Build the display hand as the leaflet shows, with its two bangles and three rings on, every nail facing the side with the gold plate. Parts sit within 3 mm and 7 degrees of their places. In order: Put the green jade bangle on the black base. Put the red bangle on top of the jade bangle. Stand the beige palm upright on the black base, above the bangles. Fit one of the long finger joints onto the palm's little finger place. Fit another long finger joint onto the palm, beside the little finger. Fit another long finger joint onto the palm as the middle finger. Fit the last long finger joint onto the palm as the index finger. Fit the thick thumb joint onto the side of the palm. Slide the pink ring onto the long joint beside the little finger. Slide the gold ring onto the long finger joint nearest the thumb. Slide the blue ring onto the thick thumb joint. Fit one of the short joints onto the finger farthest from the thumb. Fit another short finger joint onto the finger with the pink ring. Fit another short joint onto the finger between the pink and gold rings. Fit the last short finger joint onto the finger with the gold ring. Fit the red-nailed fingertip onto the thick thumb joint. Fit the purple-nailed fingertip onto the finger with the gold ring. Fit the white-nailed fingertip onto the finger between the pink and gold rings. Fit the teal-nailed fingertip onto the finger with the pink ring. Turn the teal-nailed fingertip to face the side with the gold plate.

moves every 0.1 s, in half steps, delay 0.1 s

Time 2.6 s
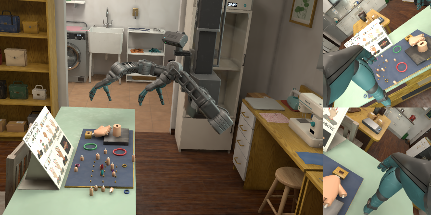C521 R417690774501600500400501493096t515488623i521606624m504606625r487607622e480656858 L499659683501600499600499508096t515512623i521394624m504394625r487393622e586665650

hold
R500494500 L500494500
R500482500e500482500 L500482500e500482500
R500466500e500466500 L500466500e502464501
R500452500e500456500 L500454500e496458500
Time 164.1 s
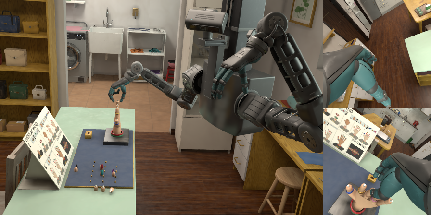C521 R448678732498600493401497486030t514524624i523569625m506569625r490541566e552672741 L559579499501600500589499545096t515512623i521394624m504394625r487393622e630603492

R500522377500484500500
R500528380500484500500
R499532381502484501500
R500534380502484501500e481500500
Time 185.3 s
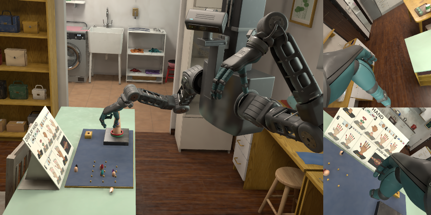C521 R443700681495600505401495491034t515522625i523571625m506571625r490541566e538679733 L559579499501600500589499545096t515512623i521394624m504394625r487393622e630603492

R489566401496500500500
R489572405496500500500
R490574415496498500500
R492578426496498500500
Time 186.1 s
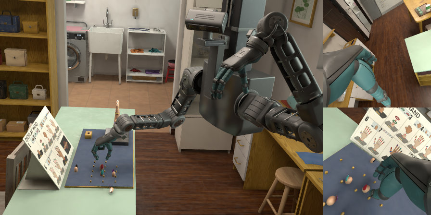C521 R440728650495600501401496490034t515522625i523571625m506571625r490541566e533690714 L559579499501600500589499545096t515512623i521394624m504394625r487393622e630603492

hold
hold
hold
R499514502499500502500
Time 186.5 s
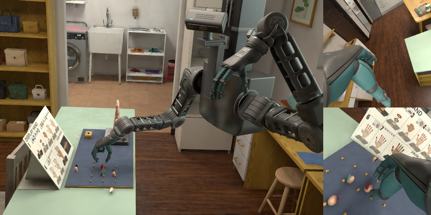C521 R440729650495600500401495490034t515522625i523571625m506571625r490541566e534690714 L559579499501600500589500545096t515512623i521394624m504394625r487393622e630603492

R498528499
R501536498
R498536499
R500530500
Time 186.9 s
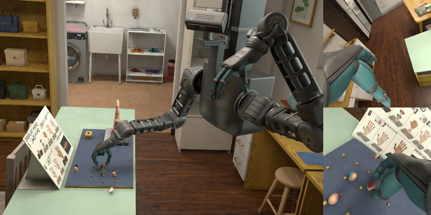C521 R440736650495600500401495490034t515522625i523571625m506571625r490541566e535691714 L559579499501600500589499545096t515512623i521394624m504394625r487393622e630603492

R500520500
hold
hold
hold
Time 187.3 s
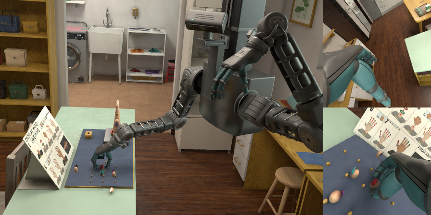C521 R440739650495600500401495490034t515522625i523571625m506571625r490541566e536691713 L559579499501600500589500545096t515512623i521394624m504394625r487393622e630603492

Rt500506500i500490500m500495500
hold
Rt500506500i500494500m500495500
Rt500505500i500497500m500495500
Rt500505500m500495500
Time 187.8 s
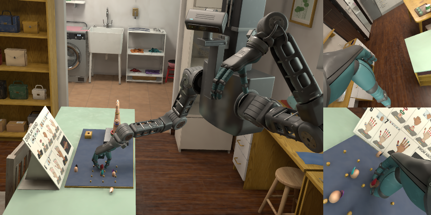C521 R440738650495600500401495490020t515529625i524562626m506566626r490541566e536691713 L559579499501600500589500545096t515512623i521394624m504394625r487393622e630603492

Rt500504499i500497499m500498499
Rt501508497i499494498m500497498r500500498
Rt501506498m500498499r500500497
R500494500r500500497
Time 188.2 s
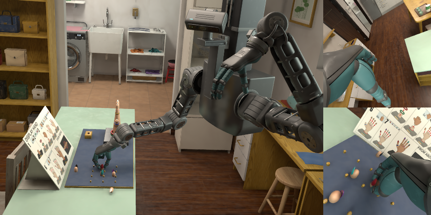C521 R440738650495600500401495490014t515532624i524561625m506562624r490541565e536691713 L559579499501600500589500545096t515512623i521394624m504394625r487393622e630603492

R500482500t501506499m500498500r500500497
R500462507501496498500t501507498m500498499r500500497
R503442518505486496500i499495499m500497499
R506426539509474494500r500501497
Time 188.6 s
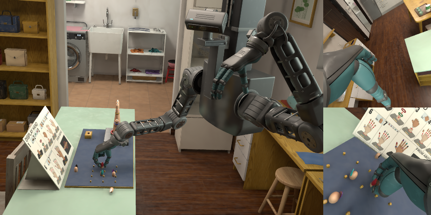C521 R440733651495600500401495487013t515532624i523560625m506561625r490541561e534689717 L559579499501600500589500545096t515512623i521394624m504394625r487393622e630603492

R510420563511464493500e474436590
R512422581515456491500e478416602
R514428590518450490500t501508498i500494498r500501498
R515436592519448488500
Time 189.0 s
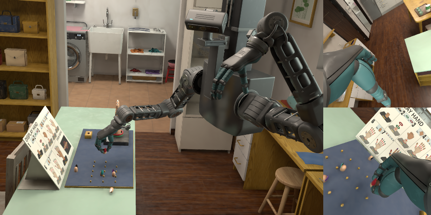C521 R442716666499600510408503460013t515532624i523560626m506561625r490542558e529673737 L559579499500600500589500545096t515512623i521394624m504394625r487393622e630603492

R517442593517448487500t501507498r500501498
R516446595517448487500i499496499e512424555
R516450595519448488500t501506499e519446538
R517456601519448488500m500498499
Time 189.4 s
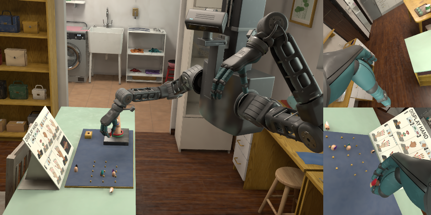C521 R446702689500597525434519427013t515532624i524560625m506561625r490543556e532656749 L559579499500600500589500545096t515512623i521394624m504394625r487393622e630603492

R517460608517448487500r500500501
R518466611516454489500t502505499
R515476607515460491500t502504499i499497499m500499500r500499502
R513492588513470491500r500499502
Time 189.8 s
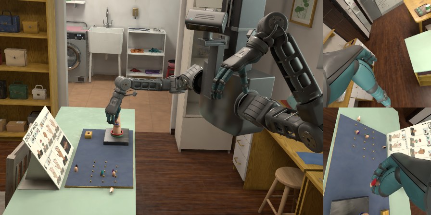C521 R449695709496594535461530413014t515532624i524560625m506561624r490543557e537652753 L559579499500600500589500545096t515512623i521394624m504394625r487393622e630603492

R508506562509482494500t501503499m499500500r500499502
R504512535505490496500r500499502
Rt500503499i500497499r500499502
Rt501505499m500499500
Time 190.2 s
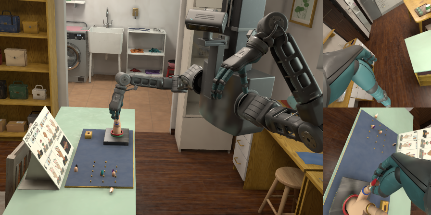C521 R450696720494592539474536410014t515531624i524560625m506561625r490541559e539652753 L559579499501600500589500545096t515512623i521394624m504394625r487393622e630603492

Rt501506498i499496499
R502500501t501507498m501498499r500501499
R499500502499504502500t501506499r500501498
R497502501498510503500i499495499m500498499
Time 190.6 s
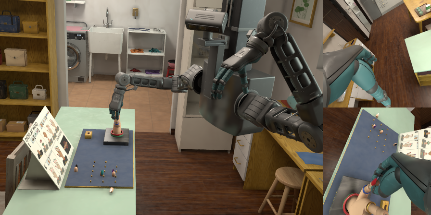C521 R450696720494592539474536411013t515532624i524560626m506561625r490541560e539652753 L559579499501600500589500545096t515512623i521394624m504394625r487393622e630603492

R497504501499510502500
R499504502
R501506503t501504499i499496499m500499500
R501508503t501503499i499497499m501500500r500500501
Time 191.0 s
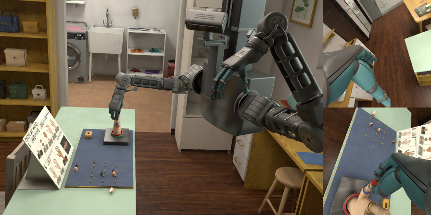C521 R449696721495592538469535412013t515532624i524560626m506561625r490542558e540653753 L559579499501600500589500545096t515512623i521394624m504394625r487393622e630603492

R500510504t501502499r500500502
R498510506t501502500i500498499r500499503
R498510506m499500500r500499503
R500508504t501504499
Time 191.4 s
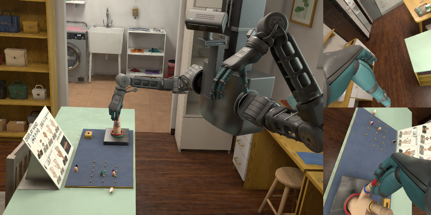C521 R449698722495592538469535412015t515531625i524560626m507561625r490541561e540653753 L559579499501600500589500545096t515512623i521394624m504394625r487393622e630603492

Rt501503499
Rt500502499
R501502503t500503499i499497499
Rt500505499i499496499m500499500
R500502500t501507499i499495499m500498500r500501498
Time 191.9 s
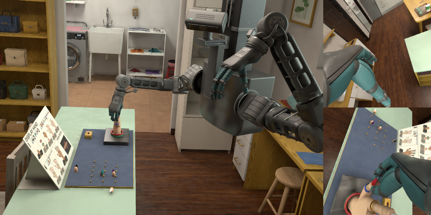C521 R449699722495592538469535412014t515532624i524560626m506561625r490541562e540654753 L559579499501600500589500545096t515512623i521394624m504394625r487393622e630603492

R500502500t501503499i500498499m500499499r500500499
Rt500499500i500501500m500501500r500500501
Rt500497500i500503500m500503500
Rt500495500i500504500m500505500r500500501
Rt500491500i500511500m500509500r500500501
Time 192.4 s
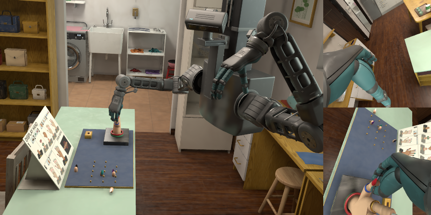C521 R449699722495592538469535412018t515530624i524562626m506563625r490541562e540654753 L559579499501600500589499545096t515512623i521394624m504394625r487393622e630603492

Rt500494500i500509500m500507500r500499502
Rr500499503
Ri500501500
R499494497
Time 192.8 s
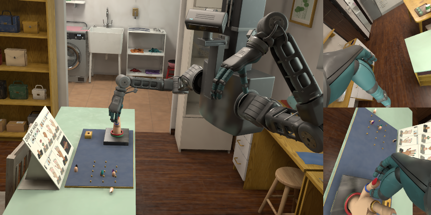C521 R449699722495592538469535412033t515523624i524571626m506571625r490540565e540654753 L559579499501600500589499545096t515512623i521394624m504394625r487393622e630603492

R500484493
R502468482499500502500
R502452471
R505460447496500500500
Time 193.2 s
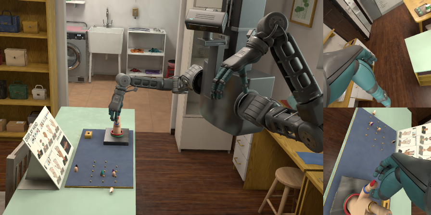C521 R450693719495592538468534412033t515523624i524571626m506571625r490540566e539653753 L559579499501600500589499545096t515512623i521394624m504394625r487393622e630603492

R507488414491500499500e476488501
R509522397489500498500
R509550397487498499500
R508566401484498499500
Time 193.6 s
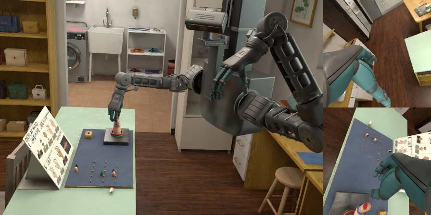C521 R451696698495595531469528409033t515523624i524571626m506571625r490540566e534651752 L559579499501600500589499545096t515512623i521394624m504394625r487393622e630603492

R508574405484498499500
R508572405484498499500
R507568403482498498500
R509558397481498500500
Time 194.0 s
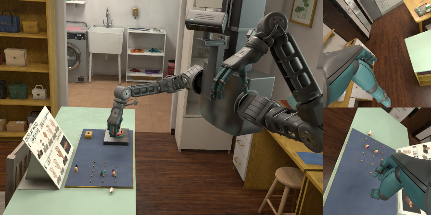C521 R453709680496597522471520407033t515523624i524571626m506571625r490540566e527653749 L559579499501600500589499545096t515512623i521394624m504394625r487393622e630603492

R508544389479498499500
R509528385479496499500e479564451
R508516382478496501500
R510520388478498501500
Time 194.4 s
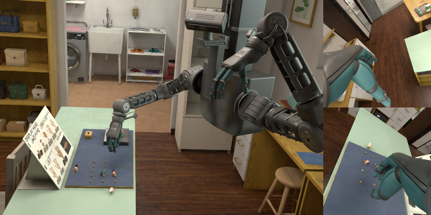C521 R455718656497600508473507404033t515523624i524571626m506571625r490540566e521665739 L559579499501600500589499545096t515512623i521394624m504394625r487393622e630603492

R508536401481498500500
R506546428487498499500
R503544462491500499500
R500532488496500500500
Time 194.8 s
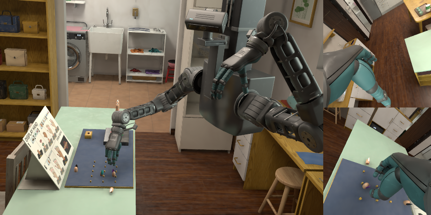C521 R457727636498600496474496404033t515523624i524571626m506571625r490540566e521675729 L559579499501600500589499545096t515512623i521394624m504394625r487393622e630603492

R501516498
hold
hold
hold
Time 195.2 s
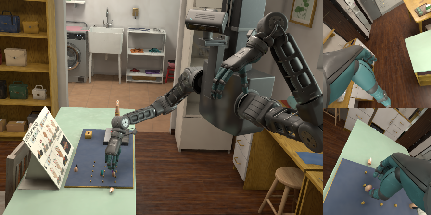C521 R457729636498600495474495404033t515523624i524571626m506571625r490540566e521676728 L559579499501600500589500545096t515512623i521394624m504394625r487393622e630603492

R501514503t500503500i500498500
R501528503499498502500t501507499i499495499m500497500r500500498
R502536501t500502500i500498500m500499500r500500501
R500538500t500498500i500501500r500500501
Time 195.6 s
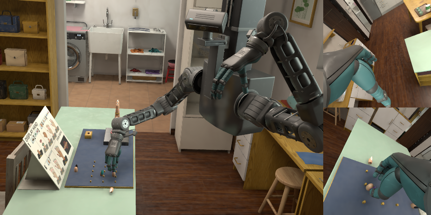C521 R457733636498600495475494403027t515527624i524568625m506569625r490540565e522677728 L559579499501600500589499545096t515512623i521394624m504394625r487393622e630603492

R498530499
R498518499i500501500
R500508500
hold
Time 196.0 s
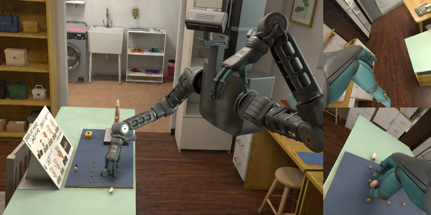C521 R457738636498600495475494403031t515524624i524570625m506570625r490540566e523679727 L559579499501600500589499545096t515512623i521394624m504394625r487393622e630603492

hold
hold
R500500500t500510500i500490500m500490500
Rt500503500i500498500m500499500
Rt500503500i500496500m500497500
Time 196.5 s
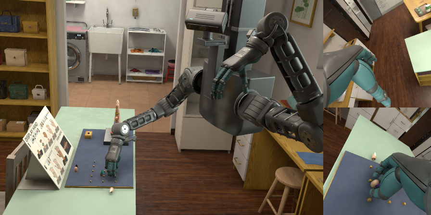C521 R457738636498600495475494403021t515529624i524565626m506565625r490540566e523679727 L559579499501600500589499545096t515512623i521394624m504394625r487393622e630603492

Rt500503500i500495500m500496500
Rm500496500
Rt500504500m500495500
Rt500501500m500499500
